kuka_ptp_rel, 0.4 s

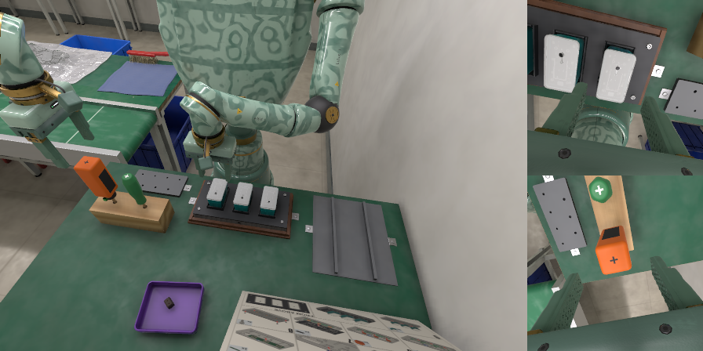R joints 112 65 -123 120 -116 86 -55, 378 -312 272, 1 -1 -100, 99 -11 1, 75. L joints 38 1 -64 97 90 -142 120, 329 -40 151, -1 0 -100, -14 -99 1, 60. Torso joints 450. Base. Camera 736 70 636, -64 3 -76, -2 100 5

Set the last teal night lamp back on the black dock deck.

L: PTP_REL {A1 0.83, A2 0.17, A3 -0.54, A4 0.17, A5 0.94, A6 0.11, A7 0.70}
